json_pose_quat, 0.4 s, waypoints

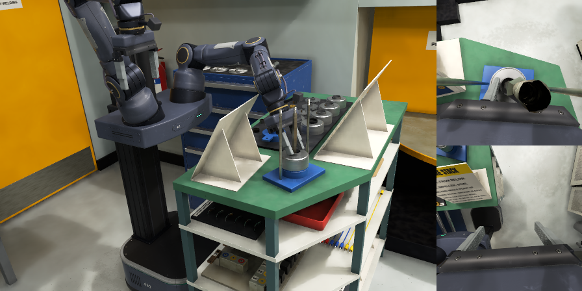R 343 -402 1217, 0 0 -100, 0 -100 0, 110. L 674 -120 950, 48 -15 -87, -30 -96 0, 40. Base. Camera 1067 -1106 1453, -52 75 -42, 84 54 -7
{"right": {"position": [0.343, -0.402, 1.217], "rotation": [0.001, -1.000, 0.001, 0.001], "gripper": 0.110}, "left": {"position": [0.674, -0.120, 0.950], "rotation": [0.041, 0.955, -0.144, 0.256], "gripper": 0.040}, "base": [0.000, 0.000, 0.000]}

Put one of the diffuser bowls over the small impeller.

{"right": {"rotation": [0.000, -1.000, 0.001, 0.000]}, "left": {"position": [0.674, -0.120, 0.945], "rotation": [0.040, 0.955, -0.145, 0.255], "gripper": 0.056}}
